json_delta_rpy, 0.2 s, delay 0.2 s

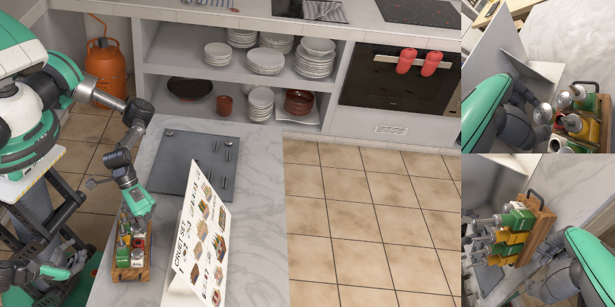R 323 -194 139, -2 100 -7, 68 -4 -74, 30, tips 15 24 125, 21 70 125, 4 69 125, -12 70 122, -28 72 109. L 461 -76 174, -1 -1 -100, -90 44 1, 16, tips 15 -26 124, 15 -70 125, 7 -44 63, -10 -42 56, -22 -41 51. Base. Camera 917 -818 1232, -19 73 -66, 94 32 9

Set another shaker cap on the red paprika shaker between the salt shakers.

{"right": {"grip": 0.32}, "left": {"position": {"x": 0.5, "y": 0.2, "z": -5.0}, "grip": 0.01}}
